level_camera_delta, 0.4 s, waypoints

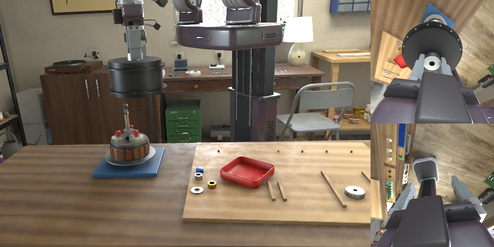R -196 165 1292, 0 100 0, -45 0 89, 94. L -140 89 861, -1 100 0, -28 -1 96, 39. Base. Camera 412, -1 32 95, 100 4 0

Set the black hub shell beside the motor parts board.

R501500500500500500500 L635565513500506499490 B500500500
